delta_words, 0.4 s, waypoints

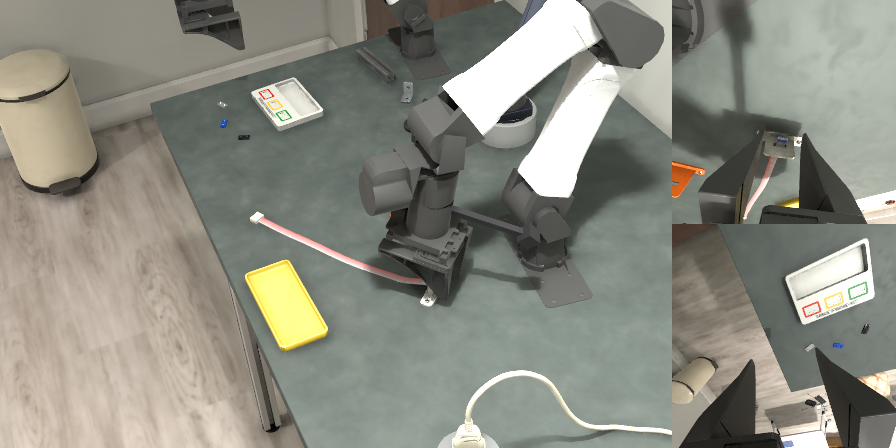R -256 834 1476, 0 100 3, 25 2 -97, 75. L 72 923 909, -14 99 5, -44 -1 -90, 46. Camera 950, -6 66 75, 100 9 0

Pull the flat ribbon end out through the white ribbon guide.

L right 1 down 2 away 1 tipaway 0 close 36
